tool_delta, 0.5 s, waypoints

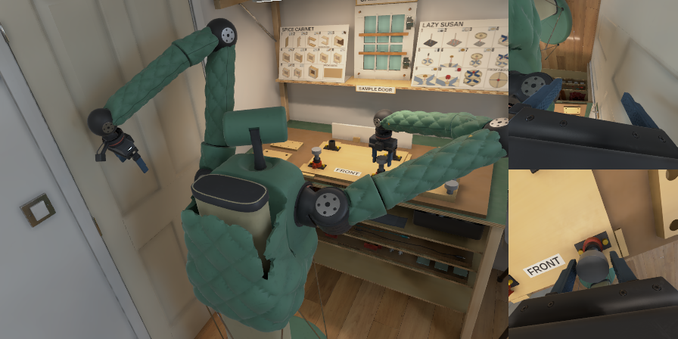R 467 864 1374, 0 100 0, 72 0 -69, 60. L -517 565 1081, 7 94 34, -81 -15 57, 110. Base. Camera 991, -7 51 86, 99 14 0

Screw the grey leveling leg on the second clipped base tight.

R500499499500500372500 L500500500 B500500500
